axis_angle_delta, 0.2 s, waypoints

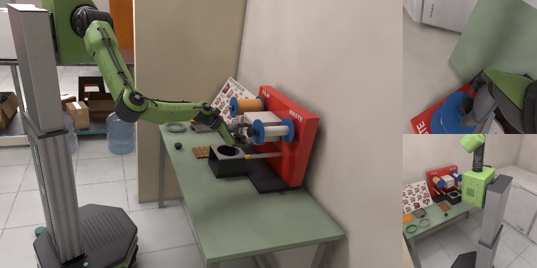R 505 -591 255, 92 -38 0, -17 -40 -90, 38, tips 10 7 124, 15 77 125, 6 43 74, -10 40 66. Base. Camera -344 -1271 775, 59 68 -44, 78 -62 8

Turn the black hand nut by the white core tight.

position: -0.3 -0.6 2.0; rotation: 0.57 0.07 -0.82 0.6; gripper: 2.9; thumb: 0.7 1.1 0.0; index: 0.0 0.1 0.0; middle: -0.1 0.0 -0.1; ring: 0.0 0.0 0.0
base: 0.0 0.0 -0.1
